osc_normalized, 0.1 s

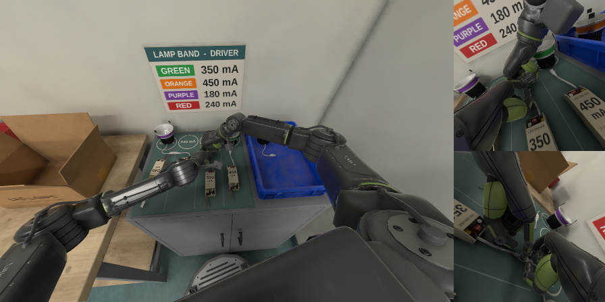R 570 -112 900, 12 1 -99, 39 92 6, 0, tips 16 35 106, 19 54 108, 6 45 62, -10 43 56, -22 42 51. L 485 -82 904, 10 -28 -96, -96 23 -17, 0, tips 33 -78 95, 29 -111 121, 5 -40 64, -10 -38 59, -22 -37 54. Base. Head -20 48. Camera 93 -27 1445, 63 -22 -74, -34 -94 0

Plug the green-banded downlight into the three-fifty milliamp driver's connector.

[0.000, 0.000, 0.000, 0.000, 0.000, 0.000, 1.00, -0.016, -0.044, 0.022, -0.010, 0.047, 0.031, 0.000, 0.000, 0.000, 0.000, 0.000, 0.000, 0.000, 0.000, 0.000, 0.000, 0.000, 0.000, 0.000, 0.000, 0.000, 1.00, 0.000, 0.000, 0.000, 0.000, 0.000, 0.000, 0.000, 0.000, 0.000, 0.000, 0.000, 0.000, 0.000, 0.000, 0.000, 0.000, 0.000, 0.000, 0.000, 0.000]
